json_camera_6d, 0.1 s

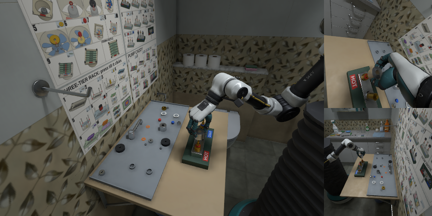R 159 101 697, 3 83 55, -91 25 -33, 34, tips 16 22 124, 24 71 126, 6 71 125, -11 43 56, -22 42 51. Base. Camera 638, -3 -84 -55
{"arm": {"position": [0.159, 0.101, 0.697], "rotation": [0.412, 0.494, -0.766, -0.911, 0.251, -0.328], "gripper": 0.034, "thumb": [0.016, 0.022, 0.124], "index": [0.024, 0.071, 0.126], "middle": [0.006, 0.071, 0.125], "ring": [-0.011, 0.043, 0.056], "little": [-0.022, 0.042, 0.051]}, "base": [0.000, 0.000, 0.000]}

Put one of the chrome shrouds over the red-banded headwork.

{"arm": {"position": [0.162, 0.133, 0.716], "rotation": [0.422, 0.486, -0.766, -0.906, 0.254, -0.338], "gripper": 0.019, "thumb": [0.017, 0.039, 0.120], "index": [0.023, 0.061, 0.124], "middle": [0.006, 0.062, 0.122], "ring": [-0.010, 0.043, 0.056], "little": [-0.022, 0.042, 0.051]}, "base": [0.000, 0.000, 0.000]}
